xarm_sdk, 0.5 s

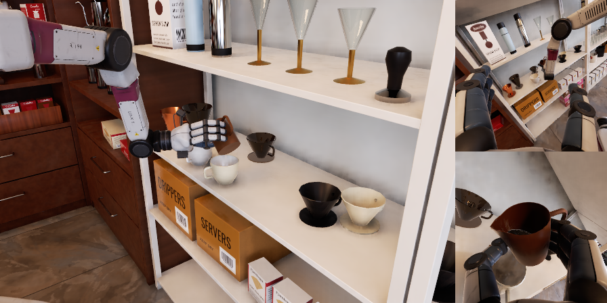R 578 -526 147, 23 -97 3, -71 -15 69, 59, tips 0 -43 145, 23 33 147, 0 34 147, -23 36 146. L 460 119 404, 30 -95 -8, -88 -24 -41, 126, tips 0 76 145, 23 -74 147, 0 -74 147, -23 -74 147. Camera -433 -729 535, 91 17 -39, 17 -99 -2
right.set_servo_cartesian([578.2, -525.6, 146.6, 87.6, -46.2, 14.9])
right.set_gripper_position(401)
right.move_thumb(0.0, -42.9, 144.7)
right.move_index(23.0, 32.9, 146.5)
right.move_middle(0.0, 34.2, 146.7)
right.move_ring(-23.0, 35.7, 146.4)
left.set_servo_cartesian([460.1, 119.3, 404.2, -100.7, -65.2, -152.7])
left.set_gripper_position(850)
left.move_thumb(0.0, 75.8, 144.9)
left.move_index(23.0, -74.1, 146.5)
left.move_middle(0.0, -74.1, 146.5)
left.move_ring(-23.0, -74.1, 146.5)

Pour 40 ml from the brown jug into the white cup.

right.set_servo_cartesian([525.6, -571.8, 135.2, 88.2, -46.8, 14.4])
right.set_gripper_position(303)
right.move_thumb(0.0, -16.7, 139.7)
right.move_index(23.0, 20.1, 144.4)
right.move_middle(0.0, 20.3, 144.4)
right.move_ring(-23.0, 22.8, 144.3)
left.set_servo_cartesian([459.7, 119.2, 404.3, -100.7, -65.2, -152.7])
